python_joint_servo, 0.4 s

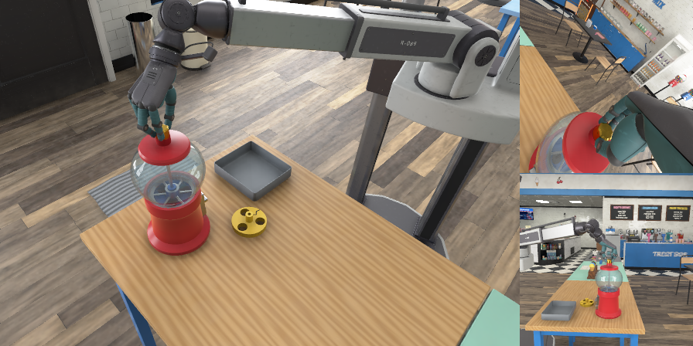R joints 45 99 259 28 -74 -50, 680 -491 347, 1 0 -100, 100 6 1, 21, tips 14 29 122, 25 65 123, 4 65 122, -9 31 75, -17 31 66. Torso joints 692. Base. Camera 1153 -5 835, -65 -34 -68, -49 87 3
arm.servo_j([0.778, 1.727, 0.259, 0.487, -1.289, -0.866])
arm.gripper.move(0.021)
arm.move_thumb(0.014, 0.029, 0.122)
arm.move_index(0.025, 0.065, 0.123)
arm.move_middle(0.004, 0.065, 0.122)
arm.move_ring(-0.009, 0.031, 0.075)
arm.move_little(-0.017, 0.031, 0.066)
torso.move(0.692)
base.move(0.000, 0.000, 0.000)

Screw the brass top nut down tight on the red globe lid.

arm.servo_j([0.682, 1.737, 0.217, 0.017, -1.094, -0.029])
arm.gripper.move(0.006)
arm.move_thumb(0.018, 0.051, 0.113)
arm.move_index(0.022, 0.050, 0.119)
arm.move_middle(0.006, 0.055, 0.118)
arm.move_ring(-0.009, 0.029, 0.069)
arm.move_little(-0.016, 0.031, 0.059)
